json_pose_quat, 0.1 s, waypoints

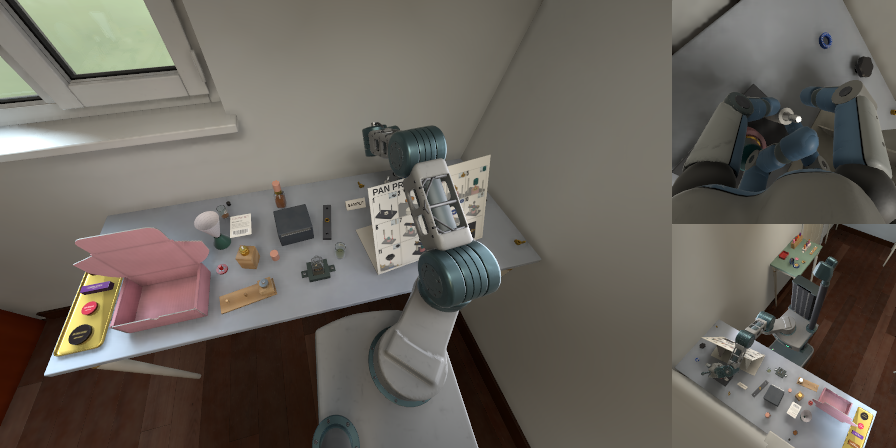R 684 -224 879, 10 -59 -80, -98 -18 0, 16, tips 0 -20 159, 39 0 158, 0 15 159, 24 0 98. Base. Head -6 54. Camera 12 156 1555, 58 -6 -81, -10 -100 0
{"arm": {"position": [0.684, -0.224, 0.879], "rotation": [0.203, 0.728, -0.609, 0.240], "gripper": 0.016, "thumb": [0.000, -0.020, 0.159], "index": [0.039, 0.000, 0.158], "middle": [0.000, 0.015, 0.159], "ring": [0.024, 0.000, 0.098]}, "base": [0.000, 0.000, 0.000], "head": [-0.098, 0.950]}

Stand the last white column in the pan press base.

{"arm": {"position": [0.683, -0.223, 0.877], "rotation": [0.202, 0.729, -0.609, 0.240], "gripper": 0.000, "thumb": [0.000, -0.014, 0.155], "middle": [0.000, 0.004, 0.153], "ring": [0.023, 0.000, 0.099]}, "head": [-0.098, 0.946]}
